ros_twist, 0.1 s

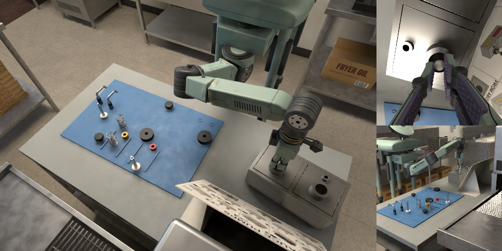R 589 299 1062, 0 0 -100, 98 18 0, 14. Base. Camera 1031 275 1774, -49 -33 -81, -50 86 -5

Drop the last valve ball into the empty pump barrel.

twist: {linear: {x: 0.000, y: 0.000, z: 0.000}, angular: {x: 0.00, y: 0.00, z: 0.00}}
gripper: {position: 0.011}
cmd_vel: {linear: {x: 0.000, y: 0.000}, angular: {z: 0.00}}
